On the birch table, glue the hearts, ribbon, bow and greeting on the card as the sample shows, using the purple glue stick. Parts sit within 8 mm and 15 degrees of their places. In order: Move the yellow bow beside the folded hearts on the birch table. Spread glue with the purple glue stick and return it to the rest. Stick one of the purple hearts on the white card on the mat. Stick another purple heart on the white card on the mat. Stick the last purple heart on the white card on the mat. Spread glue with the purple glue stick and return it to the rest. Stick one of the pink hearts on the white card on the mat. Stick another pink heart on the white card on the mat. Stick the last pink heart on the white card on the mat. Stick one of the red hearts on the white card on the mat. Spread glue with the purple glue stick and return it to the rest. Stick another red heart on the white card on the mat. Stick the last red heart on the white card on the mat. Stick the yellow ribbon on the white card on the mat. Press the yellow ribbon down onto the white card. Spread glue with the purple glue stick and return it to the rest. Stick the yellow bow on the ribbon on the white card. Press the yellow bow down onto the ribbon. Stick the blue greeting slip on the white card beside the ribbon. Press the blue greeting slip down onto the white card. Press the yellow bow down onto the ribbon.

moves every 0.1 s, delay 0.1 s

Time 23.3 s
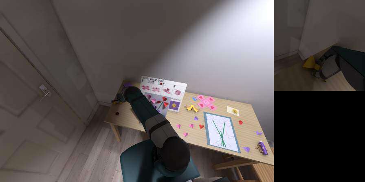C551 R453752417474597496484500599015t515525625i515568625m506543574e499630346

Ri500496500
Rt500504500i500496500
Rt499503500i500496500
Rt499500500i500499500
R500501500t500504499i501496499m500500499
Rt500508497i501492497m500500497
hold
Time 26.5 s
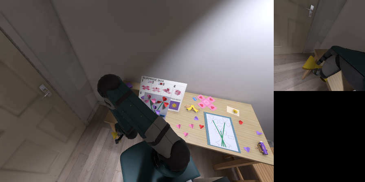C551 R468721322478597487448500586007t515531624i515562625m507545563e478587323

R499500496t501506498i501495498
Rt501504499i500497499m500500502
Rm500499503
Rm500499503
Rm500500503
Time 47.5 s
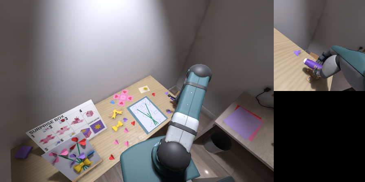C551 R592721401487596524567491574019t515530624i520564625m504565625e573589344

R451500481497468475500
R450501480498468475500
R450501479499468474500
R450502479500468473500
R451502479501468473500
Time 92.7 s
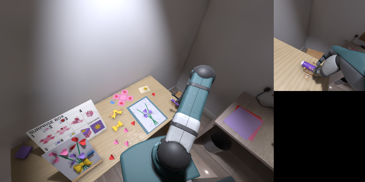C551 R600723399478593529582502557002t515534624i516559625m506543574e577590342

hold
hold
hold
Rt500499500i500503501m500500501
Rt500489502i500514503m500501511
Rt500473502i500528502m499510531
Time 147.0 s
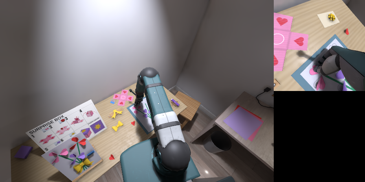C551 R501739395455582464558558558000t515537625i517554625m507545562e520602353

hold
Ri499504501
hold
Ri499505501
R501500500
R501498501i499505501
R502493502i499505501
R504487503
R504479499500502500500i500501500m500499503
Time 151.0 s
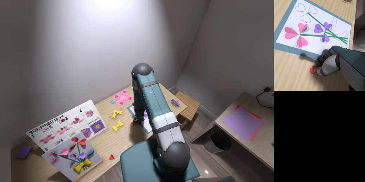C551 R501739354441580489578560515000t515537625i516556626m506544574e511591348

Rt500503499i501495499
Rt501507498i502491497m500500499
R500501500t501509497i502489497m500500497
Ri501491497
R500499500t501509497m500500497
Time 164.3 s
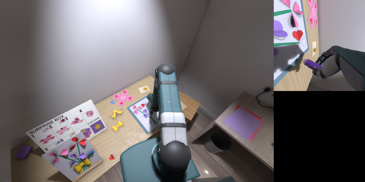C551 R543721406552565555430494572019t515530624i521563625m504564625e540596354

R469502499506481479500
R479502499504488486500
R489501500502494493500
hold
hold
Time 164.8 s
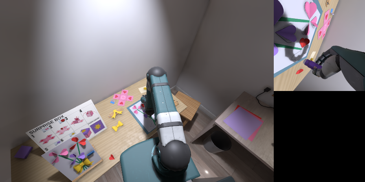C551 R531721406551546573416511552019t515530624i521563625m504564625e530602355

R499500500500500500500
hold
R500501500
R500502500
R500504500
R500505500
R500505500
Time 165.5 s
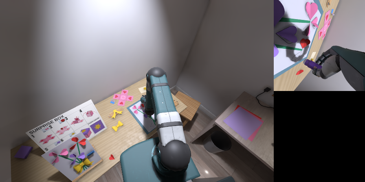C551 R531723407551546573415511552019t515530624i521563625m504564625e529603355

R499505500
R499505500
R499505500500500500500
R499505500
R499505500
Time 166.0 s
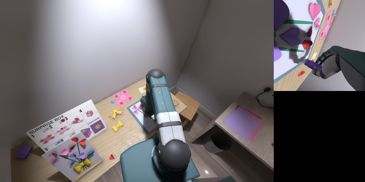C551 R531725407551546573415511552019t515530624i521563625m504564625e529606355

R500505500
R500505500
R500504500
R500503500
R500503500
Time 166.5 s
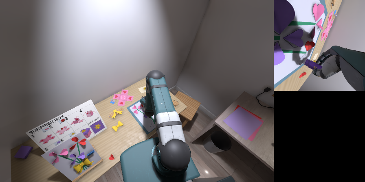C551 R531728407551546573415511552019t515530624i521563625m504564625e529609356

R500504500
R500504500
R500503500
R500504499
R500500500
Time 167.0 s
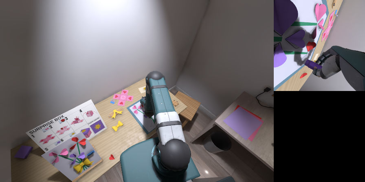C551 R531729407551545573415511552019t514530624i521563625m504564625e529610356

Rt504518494m501493498
hold
hold
hold
hold
R500502499
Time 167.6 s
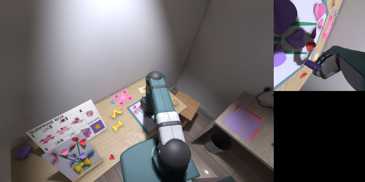C551 R531729407551545573415511552019t515530624i521563625m504564626e529610356

R500503499
hold
hold
R500499499
R501495499
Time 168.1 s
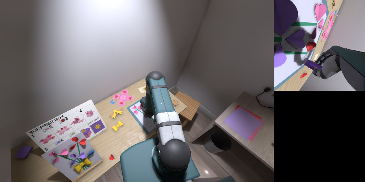C551 R531729407551545573415511552019t515530624i521562625m504564626e529610356

R504495502500501500500
R507497504500502500500
R506503503
R503507501
R500506500
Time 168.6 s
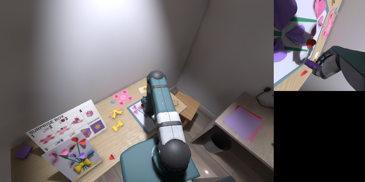C551 R533729408552546572416511553019t516529624i521563625m504564626e530609356

R500503499
R500498499
R499494500
R491493501500498500500
R481494502500496500500
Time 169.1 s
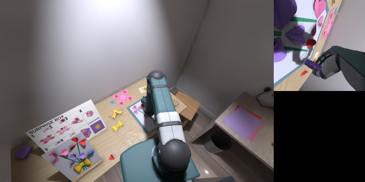C551 R532728408552546572416511553019t516529624i521563625m504564626e530609356

R471499503500494500500
R466503504500493500500
R476507502500495500500
R490509501
R498506500
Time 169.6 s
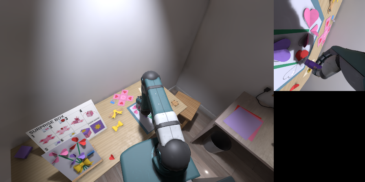C551 R520729409545545577412511545019t516529624i521563625m504564626e523609355

hold
R500499499
R499495500
R497495504
R495497506500499500500
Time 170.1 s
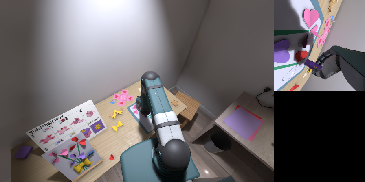C551 R519728409545546577411511545019t516529624i521562625m504564626e522609355

R496503505
R499507502
R500506500
hold
R500498499
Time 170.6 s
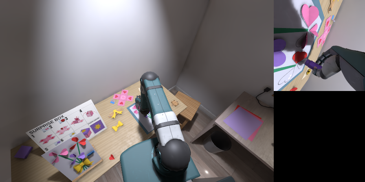C551 R518729411544545577411511544019t515529624i521562625m504564626e522610355

R501493499
R501489500
R502488497
R508489487500501500500
R516491475500503501500
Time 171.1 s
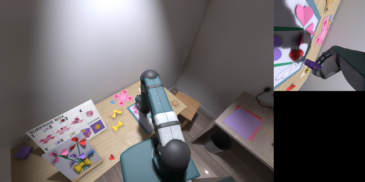C551 R518725410545546577411511545019t516529624i521562625m505564626e522606354

R523495465500504501500
R526498460500505501500
R528500457500505501500
R528500457500506500500
R529501457500506500500
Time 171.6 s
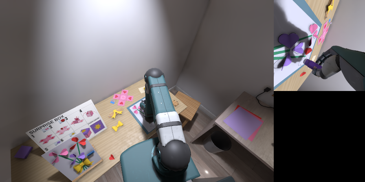C551 R530723390550547573415510551019t516529624i521562625m505564626e527604355

R529501457500507501500
R529500457500508501500
R528500457500508501500
R526502460501508500500
R523505465501508500500
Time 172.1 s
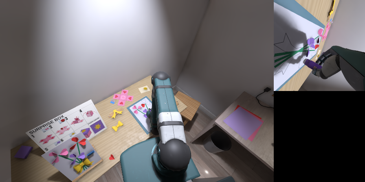C551 R545723367558548566422508562019t516529624i521562625m505563626e536611357

R516510478500505500500
R508514490
R503514498
R501511500
R501507500500500500500
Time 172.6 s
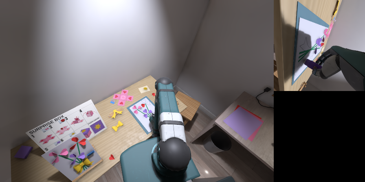C551 R550729359562548563426508567019t516529624i521562625m505563626e543622357

R500503499
R500498500
R499495500
R495495501500499500500
R491498501500497500500
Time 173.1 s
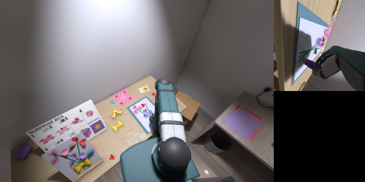C551 R550728359561548563426508566019t516529624i521562625m505563626e543622357

R493503501
R497507501
R499506500
hold
hold
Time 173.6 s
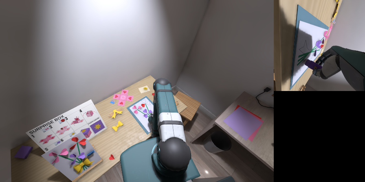C551 R548729360560548565424508564019t514529624i521562625m504564626e540623357

hold
hold
R500498500
R500494500499500500500
R495495502500498500500
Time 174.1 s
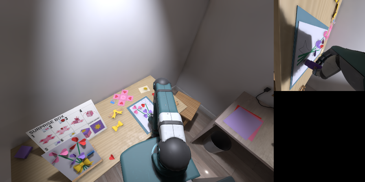C551 R548729360560548564424508564019t516529624i521562625m505564626e540623357

R491498502500497500500
R492504501
R497507501500499500500
R500506500
hold
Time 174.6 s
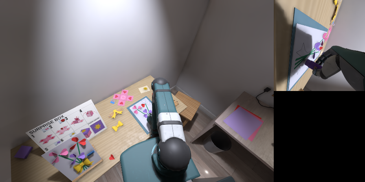C551 R545729361558548566422508562019t515529624i521562625m504564626e538623357

R500498500
R499495500
R493495503500498500500
R488498505500496500500
R490503504
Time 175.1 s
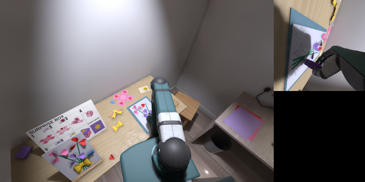C551 R543728361556548567421508560019t516529624i521562625m505563626e536621357

R496507502
R499506500
hold
hold
hold
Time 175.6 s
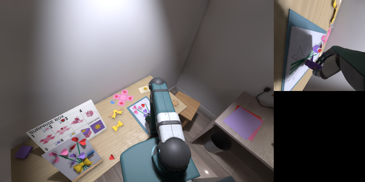C551 R541729362555548569419508559018t515529624i521562625m504564626e534622357

hold
Rt505518494i500489496
R500499500
R501494500
R502489501
R505484504499504504500
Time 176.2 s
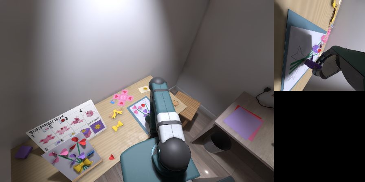C551 R541728362555548568420508559018t517529624i521563625m505563626e534621357

R511483508498509509500
R521486516496516517500
R530491523495523524500
R536495527496527528500t500518495i499488496
R538496528497529529500
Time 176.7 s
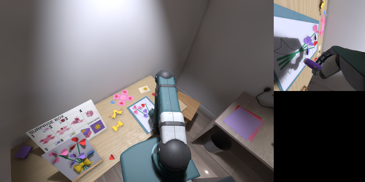C551 R549722368555564553434495575018t518530624i521563625m505563625e543606356

R539497528498530530500
R540497528499530530500
R541498528500530529500
R541498527500530528500
R541498526501530528500
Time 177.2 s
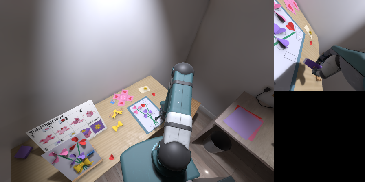C551 R568722382533591525491476597018t517529624i521563625m505563626e560592350

R542498526503530527500
R542499526504531526500
R542500525504530526500
R540501523504529524500
R537503521504527522500
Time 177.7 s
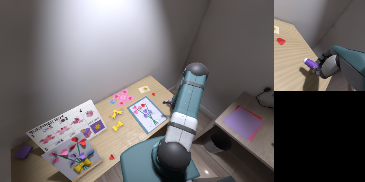C551 R588722396497598521553484583018t517529624i521563625m505563626e571589345

R529510516503521517500
R520518510502514511500
R511523504502507505500
R505524501501503501500
R502520499
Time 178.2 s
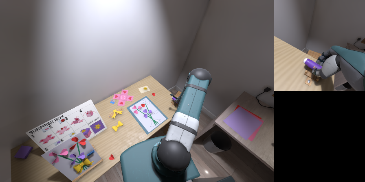C551 R600729404479593529580499560018t517529624i521563625m505563626e577597344

R501515499
R501510499
R500507499t500518494
hold
hold
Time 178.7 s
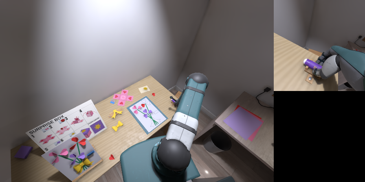C551 R600736404480593529580499560018t516530624i521563625m505564626e578605346

R500500500500500500500t501513496i500491497m500494498
Rt500504499i500497499m500498499
Rt500499500i500501500m500501500
Rt500497500i500503500m500503500
Rt500495500i500505500m500505500
Rt500489500i500512500m500512499
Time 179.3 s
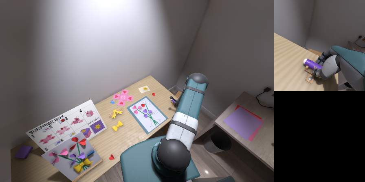C551 R600736404480593529580499560022t515528624i521565625m505566626e578605346

Rt500491500i500510500m500509500
R500500500t500495500i500506500
Rm500501500
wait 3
R500499500
R500497500
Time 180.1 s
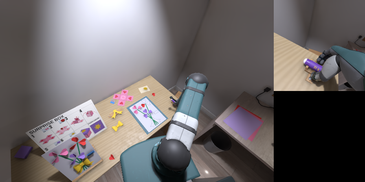C551 R600736404480593529580499560042t515518624i521575625m505576625e578605346

R500495500
R500489500
R500483500
R500476500
R500471500
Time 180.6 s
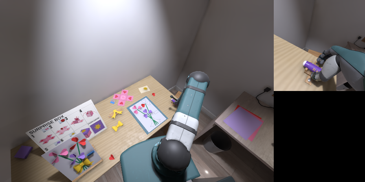C551 R600732404480593529580498560042t515518624i521575625m505576625e578600345

R499474500
R499481500
R499491500
R500497501
hold
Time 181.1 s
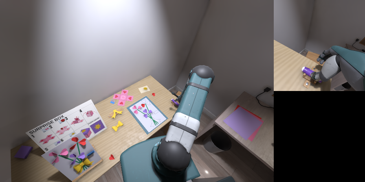C551 R600721404480593530580498560042t515518624i521575625m505576625e576590343

hold
hold
Rt500497501i499504501m500495498
Rt500488502i498514502m500480487
Rt500478500i496522500m501473471
Rt500475498i495522498m502475456
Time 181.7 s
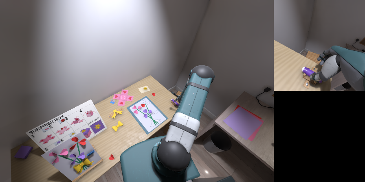C551 R600721404480593529580499560048t515511626i520585627m504562617e576590343

Rt500481497i496517497m502487467
Rm501496480
Rm500500492
hold
Rt500505501i500493501
